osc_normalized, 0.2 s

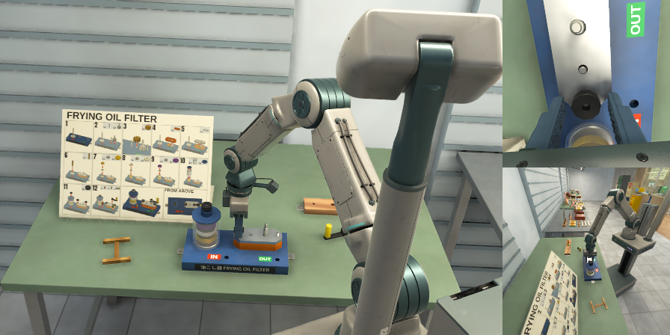R 599 61 85, -1 -1 -100, -91 42 1, 43. Base. Camera -513 563 1060, 76 -36 -54, -41 -91 4

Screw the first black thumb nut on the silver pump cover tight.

[0.000, 0.000, 0.000, 0.000, 0.000, 0.013, 0.22, 0.000, 0.000, 0.000]
